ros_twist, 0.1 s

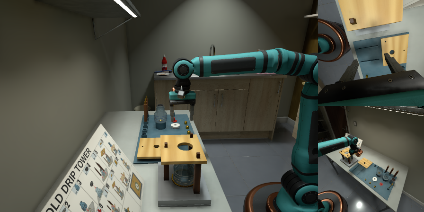R 660 102 217, -1 1 -100, 96 27 0, 76. Camera 586 912 562, 20 -92 -33, -98 -21 -2

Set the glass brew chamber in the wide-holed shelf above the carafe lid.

twist: {linear: {x: 0.105, y: -0.223, z: -0.030}, angular: {x: -0.02, y: 0.00, z: 0.11}}
gripper: {position: 0.080}
